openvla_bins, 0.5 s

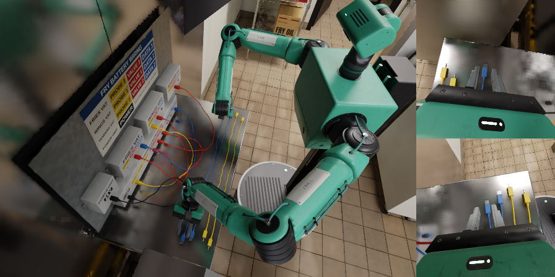R 87 -146 1358, 10 1 100, 97 23 -10, 28. L -97 374 949, -23 94 27, -95 -27 15, 28. Base. Camera 1043, 5 -61 -79

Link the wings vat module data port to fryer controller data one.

129 144 156 128 133 134 64 123 148 153 129 123 123 57 128 128 128
